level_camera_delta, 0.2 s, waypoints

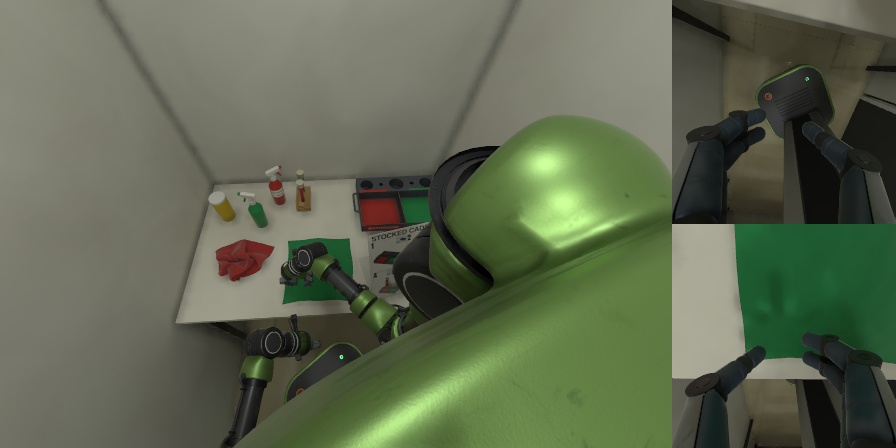R -146 907 319, -1 100 0, 99 0 15, 39, tips 0 -29 145, 12 28 146, -12 28 146. L -114 908 93, 0 100 0, 99 0 15, 40, tips 0 29 146, 12 -28 147, -12 -28 147. Base. Head -38 57. Camera 1782, 0 84 54, 100 0 0

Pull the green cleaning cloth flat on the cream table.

R498502503500500500501t500500500i500500500m500500500 L498501503500500500501t500500499i500500501m500500501 B538498489
